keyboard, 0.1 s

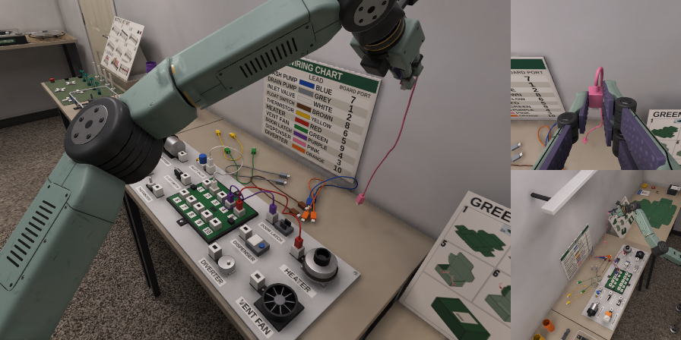R 278 152 546, 64 54 55, 66 0 -75, 15. Base. Camera 1450, 2 57 82, 100 -3 0

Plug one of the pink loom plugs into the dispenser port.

> x15
